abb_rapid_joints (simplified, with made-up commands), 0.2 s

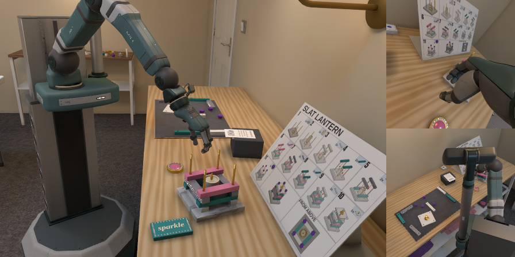R joints -21 40 95 7 22, 655 254 112, -3 23 -97, 100 6 -2, 35, tips 15 21 125, 21 72 125, 4 72 126. Torso joints 615. Base. Camera 1353 -296 545, -74 55 -39, 58 81 5
MoveAbsJ [-20.7,39.5,95.2,7.3,21.7], v10, fine, tool0;
g_MoveTo 35.4;
Set_thumb [15.0,21.5,124.7];
Set_index [21.4,71.6,125.2];
Set_middle [4.2,72.2,125.7];
Set_torso [615.0];
Set_base [0.0,0.0,0.0];

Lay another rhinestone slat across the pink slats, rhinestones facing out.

MoveAbsJ [-21.9,39.2,96.6,6.7,21.8], v80, fine, tool0;
g_MoveTo 35.6;
Set_thumb [14.8,21.3,124.7];
Set_index [21.3,71.9,125.2];
Set_middle [4.2,72.7,125.6];
Set_base [-0.1,0.0,0.0];
